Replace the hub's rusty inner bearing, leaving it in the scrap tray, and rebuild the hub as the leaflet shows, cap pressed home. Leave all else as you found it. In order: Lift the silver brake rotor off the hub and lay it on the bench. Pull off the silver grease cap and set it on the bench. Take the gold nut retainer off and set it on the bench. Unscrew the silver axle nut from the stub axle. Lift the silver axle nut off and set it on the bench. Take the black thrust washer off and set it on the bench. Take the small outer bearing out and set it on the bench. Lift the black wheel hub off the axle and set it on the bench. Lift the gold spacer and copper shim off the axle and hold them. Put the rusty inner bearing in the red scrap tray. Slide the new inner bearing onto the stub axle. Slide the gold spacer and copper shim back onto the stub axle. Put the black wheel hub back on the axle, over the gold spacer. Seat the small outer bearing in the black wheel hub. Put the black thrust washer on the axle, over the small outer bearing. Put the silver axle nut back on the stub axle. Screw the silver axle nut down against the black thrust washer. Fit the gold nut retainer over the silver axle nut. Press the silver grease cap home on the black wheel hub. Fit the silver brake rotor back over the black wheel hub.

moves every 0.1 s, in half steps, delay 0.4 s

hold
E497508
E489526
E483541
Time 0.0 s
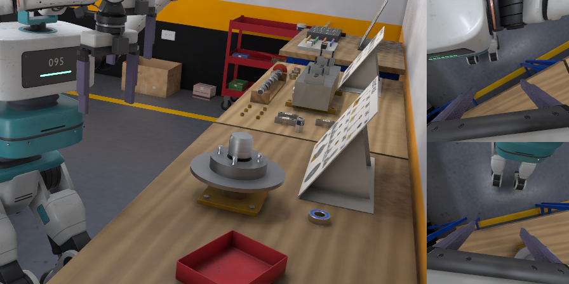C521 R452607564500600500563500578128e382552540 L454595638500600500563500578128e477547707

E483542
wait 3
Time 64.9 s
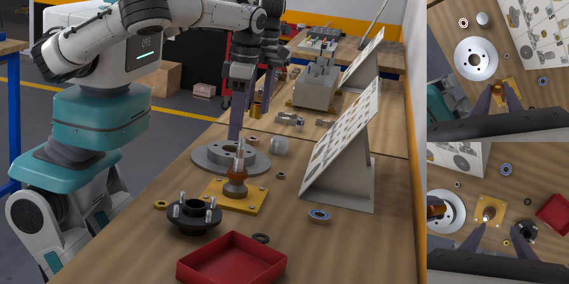C521 R529616568499600499485499401070e479541513 L544612607500600499585500447034e533544682

R499600498 L518512561
R499578498e513528500 L511508534
R499552498502500499467 L504502511
R499526498
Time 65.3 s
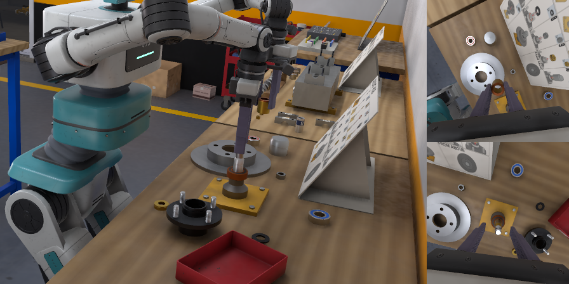C521 R533633573500600499485499401070e486548517 L551615627500600499585500447034e529550699

R500510500
hold
hold
hold
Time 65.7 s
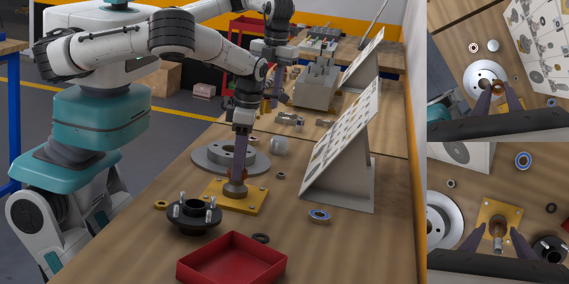C521 R532646573500600500485500401061e488553517 L552616631500600500585500447034e528551703

hold
R500472500
R500440500
R500416500
R500404500
R500400500
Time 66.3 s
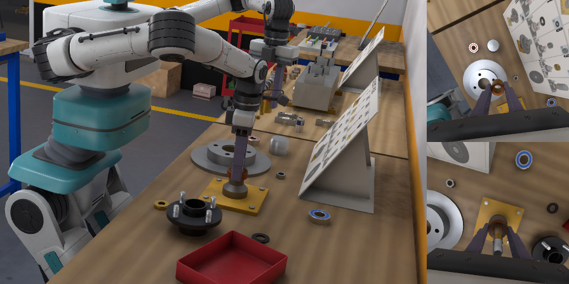C521 R532645573500600500485500401051e488553517 L552616631500600500585500447034e528551703

R500408494
R499438458
R499468420
R498492399e458504444
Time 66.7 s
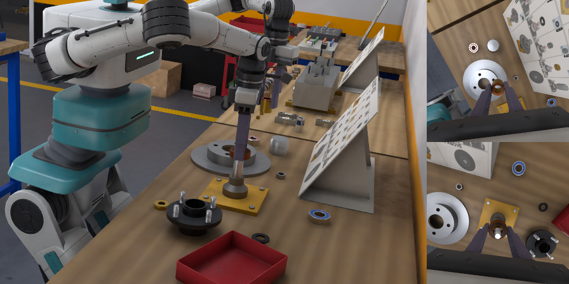C521 R533630573500600501485501401051e485547517 L552616631500600500585500447034e528551703

R498502395
R496508394
R496512394
R498516395
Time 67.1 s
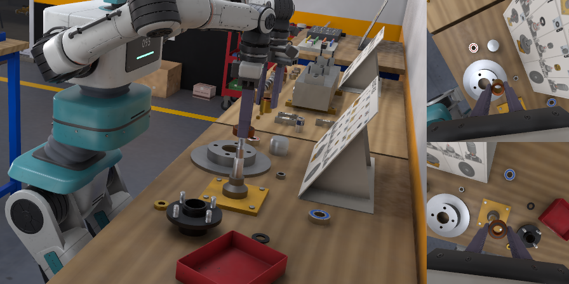C521 R533615565500600501485501401051e479542512 L552616631500600500585500447034e528551703

R498518395
R498520395
R497524398e468518473
R498528399
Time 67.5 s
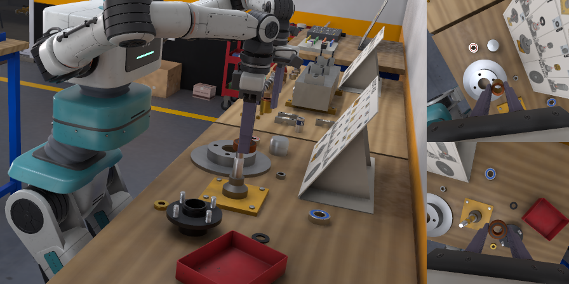C521 R532617538500600501485501401051e467548497 L552616631500600500585500447034e528551703

R500530399
R498536399
R497542404
R499552410497500499500
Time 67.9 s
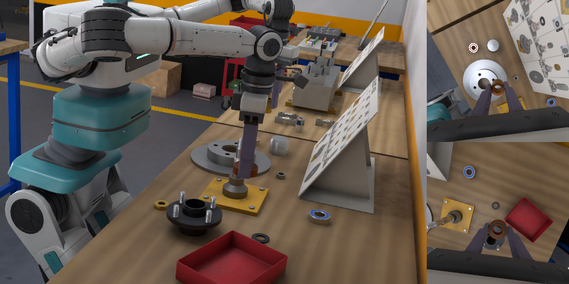C521 R531623516500600501485501401051e460553491 L552616631500600500585500447034e528551703

R500562418
R499574435
R499584454e507530496
R501586477
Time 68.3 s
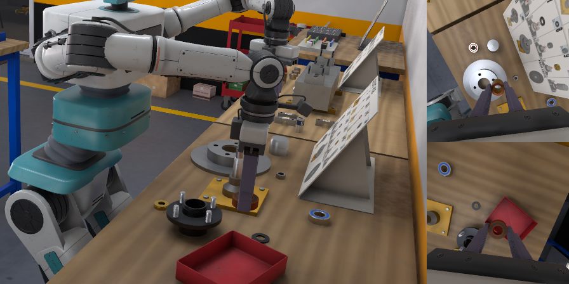C521 R531630497500600501485501401051e457558487 L552616631500600500585500447034e528551703

R500580494
R498560501
R501534502500500500519
R501514502
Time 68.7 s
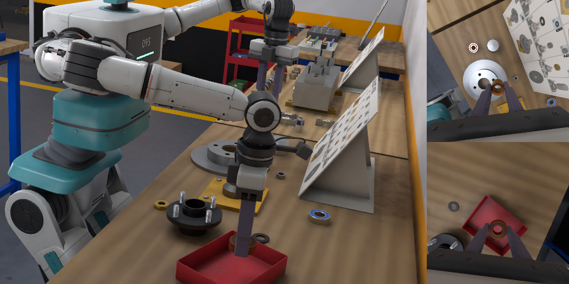C521 R531648481500600500485500401051e458567485 L552616631500600500585500447034e528551703

R501506502
hold
hold
hold
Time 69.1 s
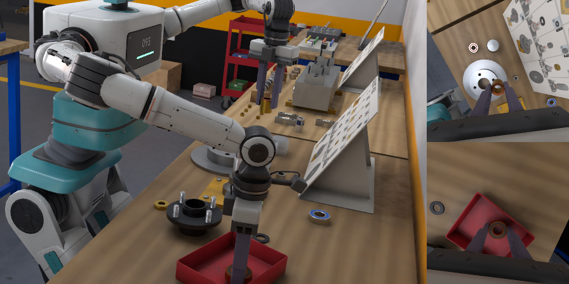C521 R531660481500600500485500401051e459571485 L552616631500600500585500447034e528551703

hold
hold
hold
hold
